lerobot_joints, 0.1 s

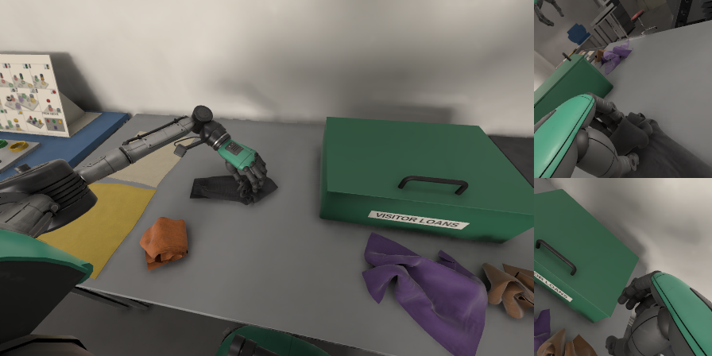R joints 80 99 -50 120 97 -71 12, 427 -374 283, 0 0 -100, 98 21 0, 47, tips 15 16 124, 21 78 125, 4 78 125, -13 78 122, -27 80 109. L joints 58 52 -57 77 119 -83 -91, 480 220 28, -6 -24 -97, 23 94 -25, 34, tips 15 -22 125, 21 -71 125, 4 -71 125, -13 -72 122, -28 -73 109. Torso joints 230. Base. Head 19 40. Camera 141 28 479, 62 25 -74, 32 -95 -5
{"right_j1.pos": 79.6, "right_j2.pos": 99.2, "right_j3.pos": -49.5, "right_j4.pos": 120.4, "right_j5.pos": 96.6, "right_j6.pos": -71.4, "right_j7.pos": 12.1, "right_grip.pos": 49, "right_thumb_x.pos": 14.5, "right_thumb_y.pos": 16.1, "right_thumb_z.pos": 124.5, "right_index_x.pos": 21.0, "right_index_y.pos": 77.8, "right_index_z.pos": 125.4, "right_middle_x.pos": 4.2, "right_middle_y.pos": 77.7, "right_middle_z.pos": 124.9, "right_ring_x.pos": -13.0, "right_ring_y.pos": 77.9, "right_ring_z.pos": 121.9, "right_little_x.pos": -27.4, "right_little_y.pos": 79.9, "right_little_z.pos": 109.5, "left_j1.pos": 58.4, "left_j2.pos": 52.5, "left_j3.pos": -57.0, "left_j4.pos": 76.6, "left_j5.pos": 119.3, "left_j6.pos": -83.1, "left_j7.pos": -91.4, "left_grip.pos": 35, "left_thumb_x.pos": 15.0, "left_thumb_y.pos": -22.2, "left_thumb_z.pos": 124.6, "left_index_x.pos": 21.0, "left_index_y.pos": -71.0, "left_index_z.pos": 125.3, "left_middle_x.pos": 3.8, "left_middle_y.pos": -71.0, "left_middle_z.pos": 125.2, "left_ring_x.pos": -12.9, "left_ring_y.pos": -71.7, "left_ring_z.pos": 121.8, "left_little_x.pos": -28.0, "left_little_y.pos": -73.5, "left_little_z.pos": 109.3, "t1.pos": 229.9, "forward.pos": 0.0, "left.pos": 0.0, "turn_left.pos": 0.0, "pan.pos": 19.0, "tilt.pos": 40.1}

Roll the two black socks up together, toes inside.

{"right_j1.pos": 79.6, "right_j2.pos": 99.2, "right_j3.pos": -49.5, "right_j4.pos": 120.3, "right_j5.pos": 96.6, "right_j6.pos": -71.4, "right_j7.pos": 12.1, "right_grip.pos": 49, "right_thumb_x.pos": 14.6, "right_thumb_y.pos": 15.9, "right_thumb_z.pos": 124.5, "right_index_x.pos": 21.0, "right_index_y.pos": 77.8, "right_index_z.pos": 125.4, "right_middle_x.pos": 4.2, "right_middle_y.pos": 77.8, "right_middle_z.pos": 124.9, "right_ring_x.pos": -12.9, "right_ring_y.pos": 78.0, "right_ring_z.pos": 121.9, "right_little_x.pos": -27.4, "right_little_y.pos": 80.0, "right_little_z.pos": 109.5, "left_j1.pos": 60.9, "left_j2.pos": 53.7, "left_j3.pos": -59.2, "left_j4.pos": 82.2, "left_j5.pos": 111.5, "left_j6.pos": -81.1, "left_j7.pos": -85.3, "left_grip.pos": 43, "left_thumb_x.pos": 15.1, "left_thumb_y.pos": -19.5, "left_thumb_z.pos": 124.5, "left_index_x.pos": 21.0, "left_index_y.pos": -74.8, "left_index_z.pos": 125.3, "left_middle_x.pos": 3.8, "left_middle_y.pos": -74.7, "left_middle_z.pos": 125.2, "left_ring_x.pos": -12.9, "left_ring_y.pos": -75.3, "left_ring_z.pos": 121.7, "left_little_x.pos": -27.5, "left_little_y.pos": -77.2, "left_little_z.pos": 109.3, "t1.pos": 229.9, "forward.pos": 0.1, "left.pos": 0.0, "turn_left.pos": 0.0, "pan.pos": 18.9, "tilt.pos": 40.1}
